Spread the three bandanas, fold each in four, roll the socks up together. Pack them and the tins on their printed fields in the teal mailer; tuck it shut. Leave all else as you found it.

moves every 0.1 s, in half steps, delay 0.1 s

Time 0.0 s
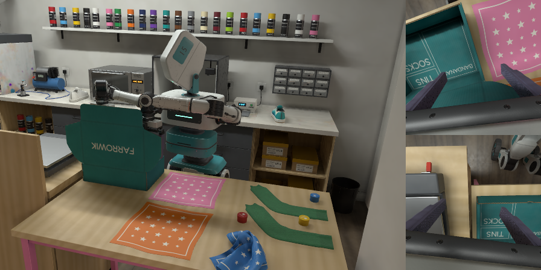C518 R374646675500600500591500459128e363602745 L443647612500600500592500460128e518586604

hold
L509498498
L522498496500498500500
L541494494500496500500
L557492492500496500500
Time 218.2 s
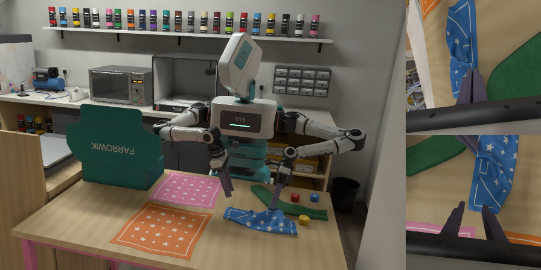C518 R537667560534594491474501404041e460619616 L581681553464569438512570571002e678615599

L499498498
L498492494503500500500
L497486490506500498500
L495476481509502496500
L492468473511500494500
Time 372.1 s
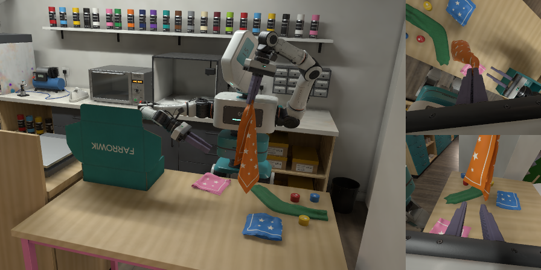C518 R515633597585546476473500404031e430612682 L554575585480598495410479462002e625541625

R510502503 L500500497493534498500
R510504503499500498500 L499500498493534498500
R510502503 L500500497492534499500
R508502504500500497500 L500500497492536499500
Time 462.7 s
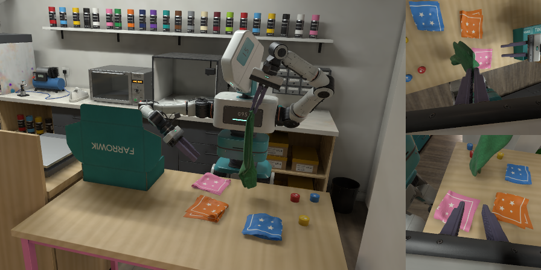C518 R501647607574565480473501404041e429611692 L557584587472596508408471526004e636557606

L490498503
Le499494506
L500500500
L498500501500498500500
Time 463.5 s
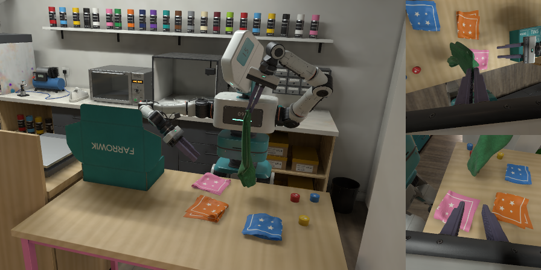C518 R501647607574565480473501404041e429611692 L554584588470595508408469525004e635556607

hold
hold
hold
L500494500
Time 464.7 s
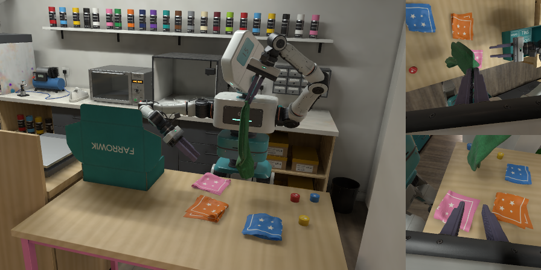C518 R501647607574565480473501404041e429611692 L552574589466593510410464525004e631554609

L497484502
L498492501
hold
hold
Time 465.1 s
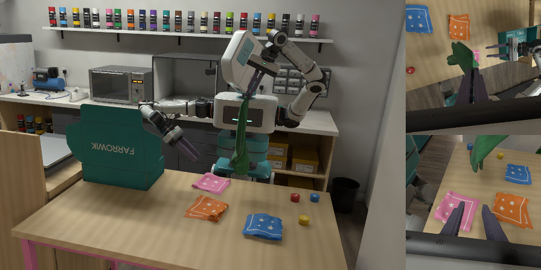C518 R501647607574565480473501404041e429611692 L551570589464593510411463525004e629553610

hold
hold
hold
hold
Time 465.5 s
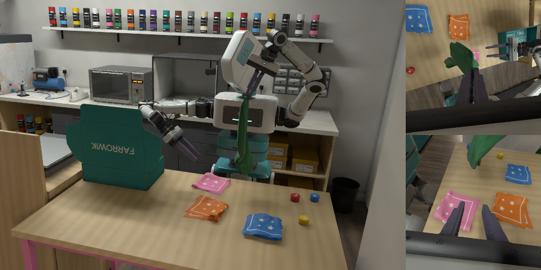C518 R501647607574565480473501404041e429611692 L551570589464593510411463525004e629553610

hold
hold
L499506498
L496514498
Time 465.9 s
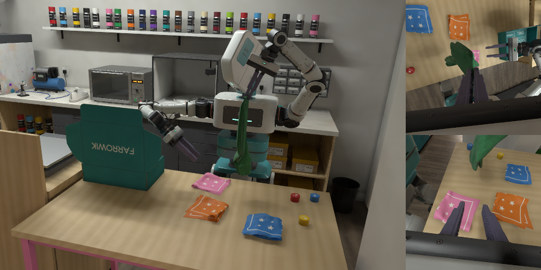C518 R501647607574565480473501404041e429611692 L551570589464593510411463525004e629553610

L493520498
L490524497
L488532497
L486540495
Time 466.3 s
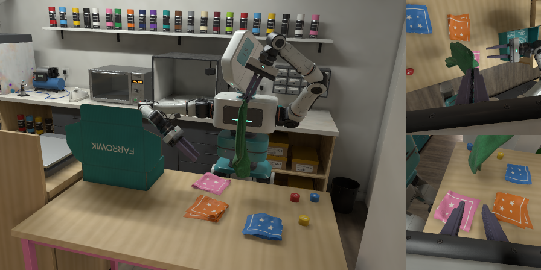C518 R501647607574565480473501404041e429611692 L549574589464593510411463525004e630554608

L488542494
L492542493501498502500
L498544491
L507542490
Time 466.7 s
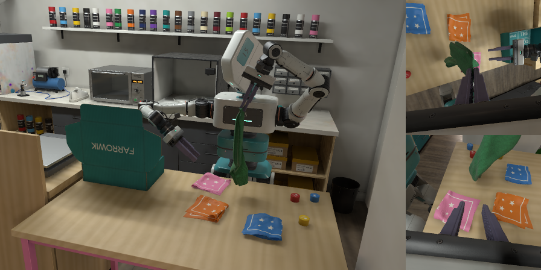C518 R501647607574564480473501404041e429611692 L547583588464593510411463525004e632558605

L519542488501498502500
L529540485e540516497
L538540484501496502500
L543538484
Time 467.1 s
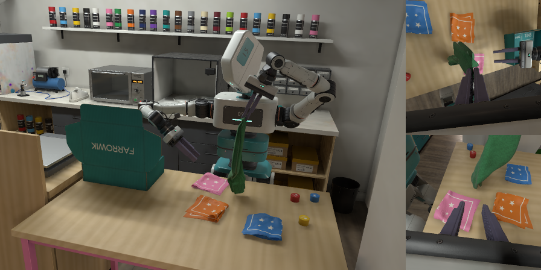C518 R501647607574564480473501404041e429611692 L550593585463592510411462523004e639562603

L548538484500496500500
L549538482
L549538482501496502500
L551540481501496502500
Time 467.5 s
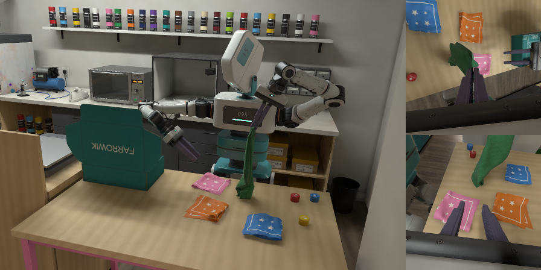C518 R501647607574564480473501404041e429611692 L561601581462592509410461521004e650568603

L551540481
L549538482500496500500
L548538484
L551540484501496502500
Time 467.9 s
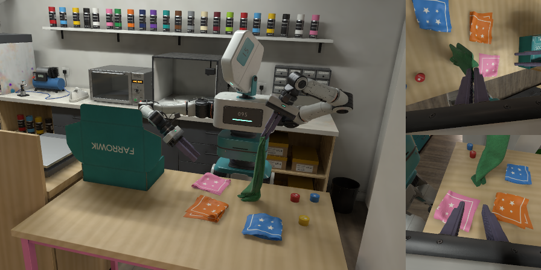C518 R501647607574564480473501404041e429611692 L572610577461592508410460519004e660575604

L551542484501494502500
L549542485501494502500
L547542486501494502500
L547542486501494502500
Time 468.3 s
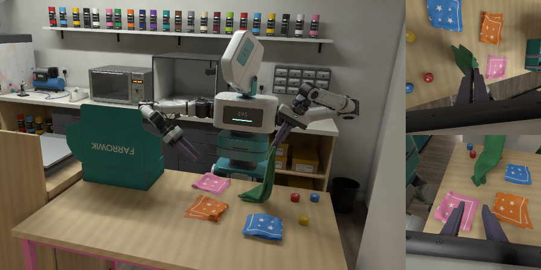C518 R501647607574564480473501404041e429611692 L583619573459591507410458515004e670582608

L547542486500494503500e534522524
L546544488498494501500e536526528
L547544489498492501500e532528526
L547544489501492502500e532532526
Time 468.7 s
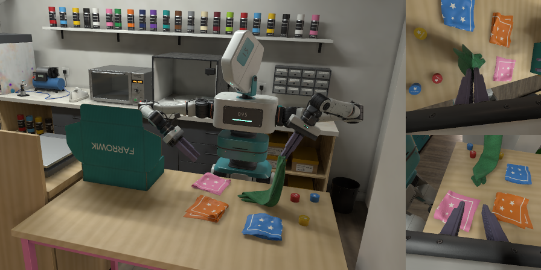C518 R501647607574564480473501404041e429612692 L593629571457590505410457511004e678589613

L546544488501494502500e529532525
L546544488501494502500e527530525
L547544489501492502500e525528526
L547544489500492503500e523522530
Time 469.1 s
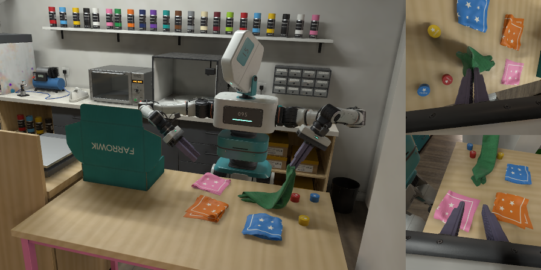C518 R501647607574564480473501404041e429611692 L603639568456590504411455507004e684596618

Re500498503 L546544490500494503500e521526527
L543542490500494503500e518526524
L544544492501492502500e518522527
L544542494500492503500e517520529
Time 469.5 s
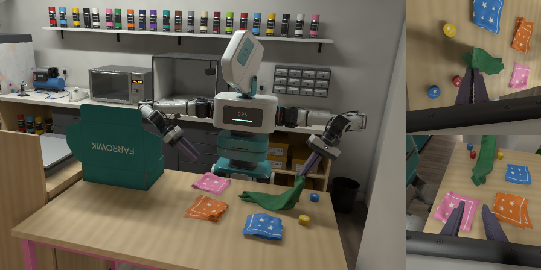C518 R501647607574564480473500404041e429611692 L613649566453588502412453502004e689601624

L543542497500492503500
L543540497500492503500
L542540498500492503500
L540540500500492503500
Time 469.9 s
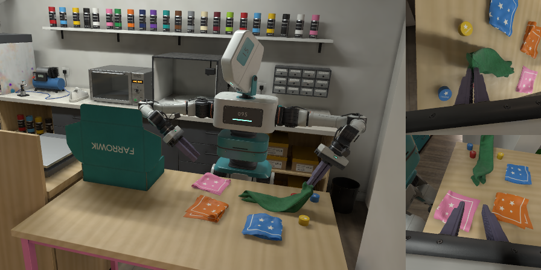C518 R501647607574564480473500404041e429611692 L623658565451587499413451497004e693605631

L538538501500492503500
L540538500500492503500
L538540501500492503500
L536538500500492503500
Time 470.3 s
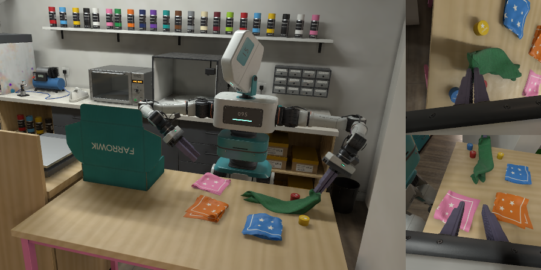C518 R501647607574564480473501404041e429611692 L632667565449586495414449492004e695609637

L533534500500494503500
L531532501501496502500
L527530502501494502500
L521526501
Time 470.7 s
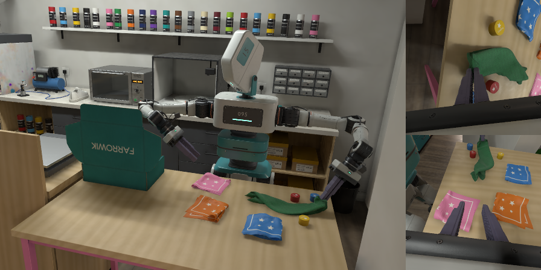C518 R501647607574564480473501404041e429611692 L639675565448585493416447489004e696610641

L517522502500496500500
L516518501
L513514500
L508510501500498500500
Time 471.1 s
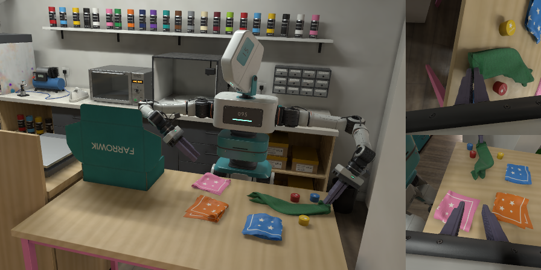C518 R501647607574564480473501404041e429611692 L643680565448585492416447486004e697611643

hold
hold
hold
L500500500501500494500
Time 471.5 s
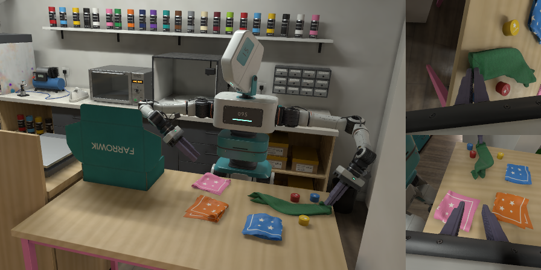C518 R501647607574565480473501404041e429611692 L645681565448585491416447486004e697611643

L497500500503502488500
L497498500504502479500
L497498500505502474500
L497498500504502469500
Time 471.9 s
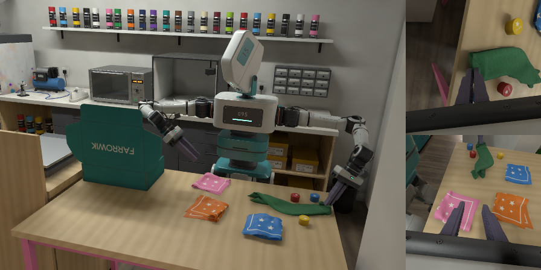C518 R501647607574565480473501404041e429611692 L644681565456589494412455486004e696610641

L497498500503502468500
L497498500504502466500
L497498500506504465500
L497496500504504466500
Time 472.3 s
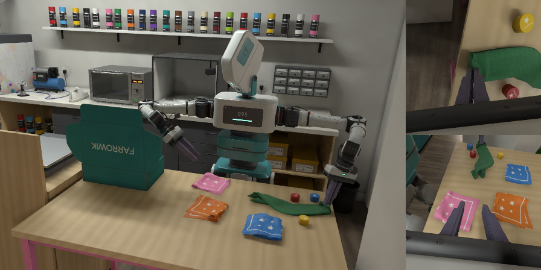C518 R501647607574565480473501404041e429611692 L644681566478598497403478487004e694608633

L497496500504502466500e472480451
L497498500504502466500
L496498498502502466500
L494502499503502468500
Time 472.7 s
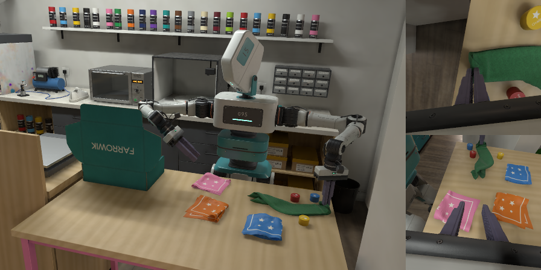C518 R501647607574565480473501404041e429611692 L643680565504600500401504489004e688604622

L493502500504504466500e453478442
L493500500503504465500
L494498499503502465500
L493500500504502466500
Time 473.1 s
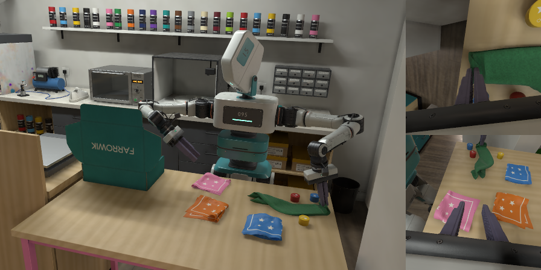C518 R501648607574565480473501404041e429611692 L642680565530595502405530491004e678600610

L492500499503502468500
L492502499503502468500
L493504500502502466500
L491506502502502466500
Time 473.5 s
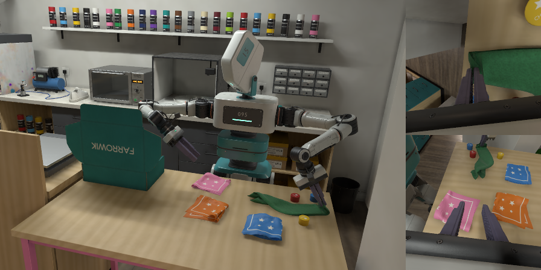C518 R501647607574565480473500404041e429611692 L640680565553585504416553494004e665599599

L490504500503504468500
L492504499503504468500
L492506499503502470500
L493504500500502477500
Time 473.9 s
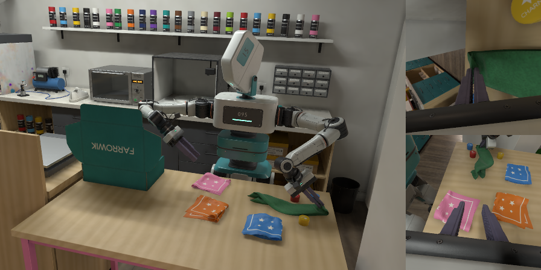C518 R501647607574565480473501404041e429611692 L638681565573568504432573497004e650601591

L496502501499502486500
hold
L500500500500500497500
hold
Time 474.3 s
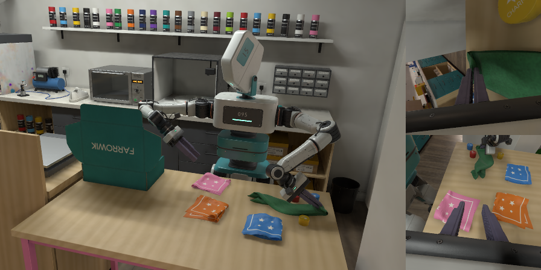C518 R501647607574565480473501404041e429611692 L637681565581559503441581497004e643604588

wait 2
L500500500500500500510
hold
L502498499
L502496499
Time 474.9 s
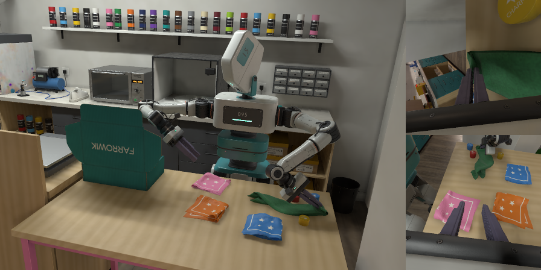C518 R501647607574564480473501404041e429611692 L637681565581559503441581497004e642604588

hold
hold
L497498500501498502500
L492498499e494492499
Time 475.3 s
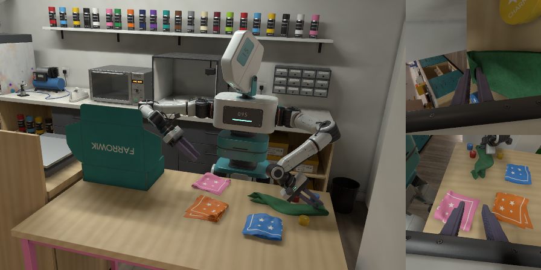C518 R501647607574565480473501404041e429611692 L637681565581559503441581497014e642604588

L484496499500500503500
L480496500500500503500
L477494500500500507500
L476492498500500510503
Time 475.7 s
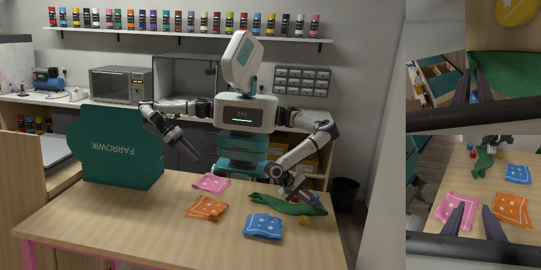C518 R501647607574565480473501404041e429611692 L634680565580560504440580497014e641603588

L479488499500500513500
L484484499499500518508
L492478499499500526500
L497474500499500528505
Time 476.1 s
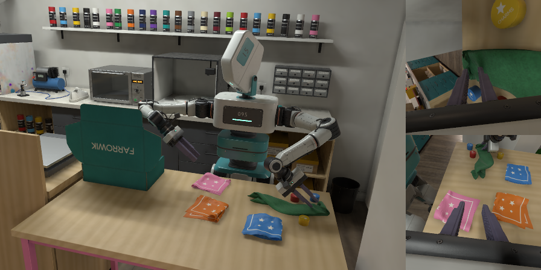C518 R501648607574564480473501404041e429611692 L630677564573568504432573497022e643600589

L500474500499500531500
L501476502499500531504
L506480501497500532500
L510484500498500534504
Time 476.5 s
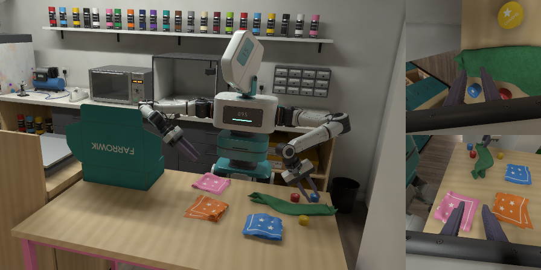C518 R501647607574564480473501404041e429611692 L629672565555583503417555497031e657595595

L513490500500500533500
L517496499499500531503
L518500501499500531500
L521502501500498533503
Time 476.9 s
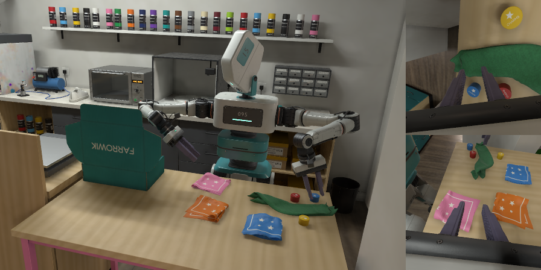C518 R501647607574564480473501404041e429611692 L632669565532595501405532496038e672596605

L521500501498500534500
L521500501497500532503
L518500501499500528500
L516500501501500524500
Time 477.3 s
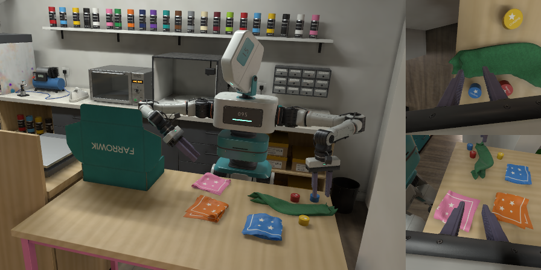C518 R501647607574564480473501404041e429611692 L637670565507600500400507496044e685601618

L513500500499500518500
L510500500500500513500
hold
hold
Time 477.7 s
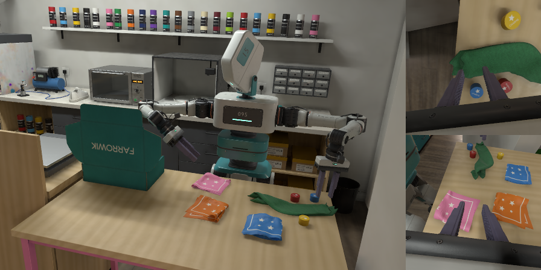C518 R501647607574564480473501404041e429611692 L639669565492600500400492496044e690604625

hold
hold
hold
L500502503
hold
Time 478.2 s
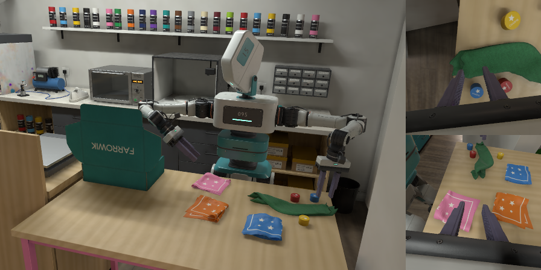C518 R501647607574565480473501404041e429611692 L640670565492600500400492496044e690604625

hold
hold
L506506501
L512514499499500498497
L517524499
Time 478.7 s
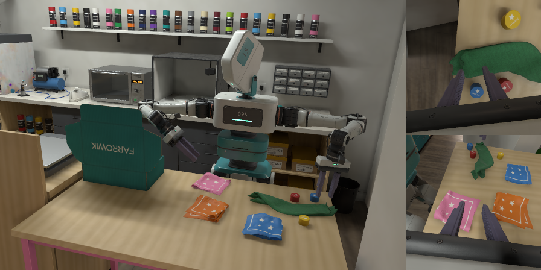C518 R501647607574564480473501404041e429611692 L640670565492600500400492496044e690604626

L520530500499500496500
L522532499
L522532499499498496500
L517528499
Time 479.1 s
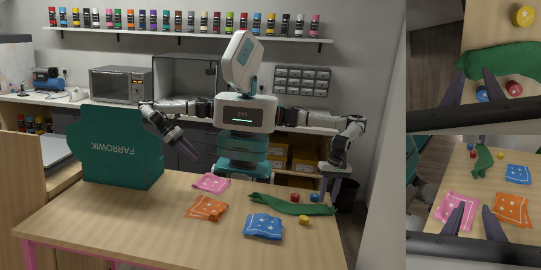C518 R501647607574564480473501404041e429611692 L644676565494600500400494496041e691606627

L511524501500500497500
L506520501
L502518499
L500516500
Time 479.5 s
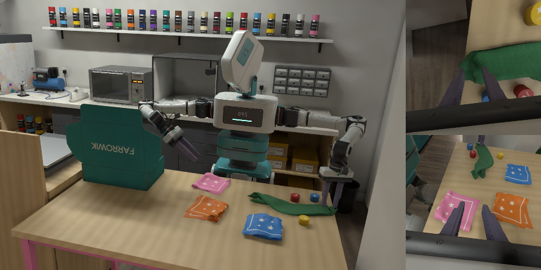C518 R501647607574565480473501404041e429611692 L647682565496600500400496495041e691607627

L500514500
L500510500
L500506500
L500504500
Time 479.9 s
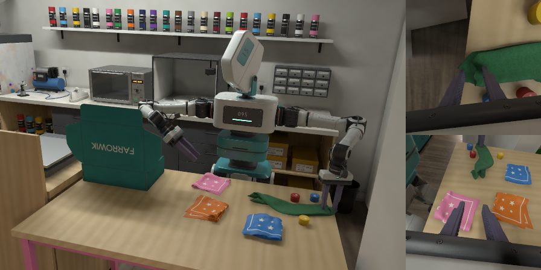C518 R501647607574565480473501404041e429611692 L647685565496600500400496495041e691607627

hold
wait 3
L500504500
hold
L500504500
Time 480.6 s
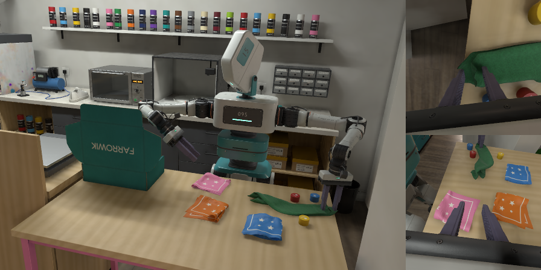C518 R501647607574564480473501404041e429611692 L647686565496600500400496495041e691607627

L499504498500500500492
L497504500
L494504499500500500485
L492504499
L492504499500500500478
L494504502
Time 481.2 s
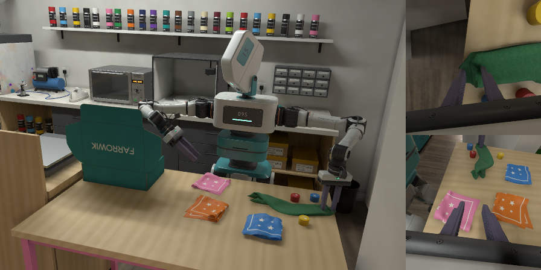C518 R501647607574564480473500404041e429611692 L646686565496600499400496495026e691607627

L491504502502500499491
L486504501502500499491
L487506500500500500490
hold
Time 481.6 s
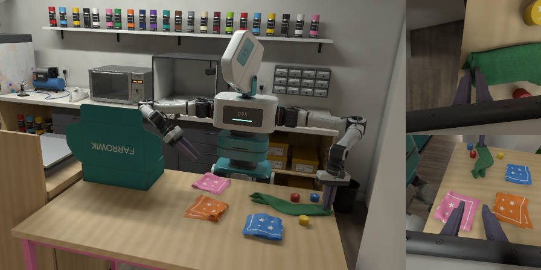C518 R501647607574564480473501404041e429611692 L644686565496600500400496495010e690607625

hold
hold
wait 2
L498500501501500494500
L496496501502502486500
